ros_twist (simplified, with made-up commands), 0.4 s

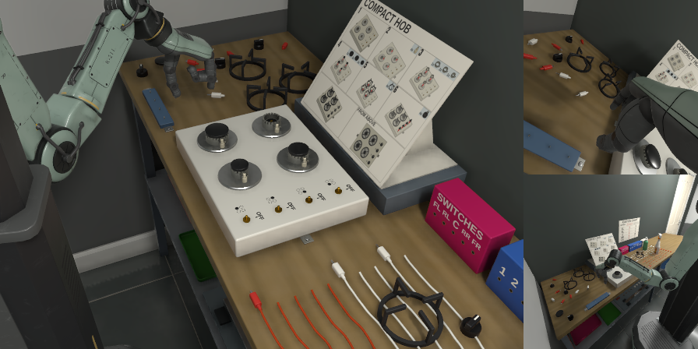R 480 -327 916, 0 -2 -100, 27 -96 2, 43, tips 19 14 149, 20 98 150, 8 52 89, -13 49 79. Base. Camera -621 -313 1559, 76 -12 -64, -15 -99 1

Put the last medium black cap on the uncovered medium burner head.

twist: {linear: {x: 0.225, y: 0.056, z: -0.033}, angular: {x: -0.02, y: 0.01, z: 0.51}}
gripper: {position: 0.042}
thumb: {thumb_x: 0.000, thumb_y: 0.000, thumb_z: 0.000}
index: {index_x: 0.000, index_y: 0.000, index_z: 0.000}
middle: {middle_x: 0.000, middle_y: 0.000, middle_z: 0.000}
ring: {ring_x: 0.000, ring_y: 0.000, ring_z: 0.000}
cmd_vel: {linear: {x: 0.000, y: 0.000}, angular: {z: 0.000}}
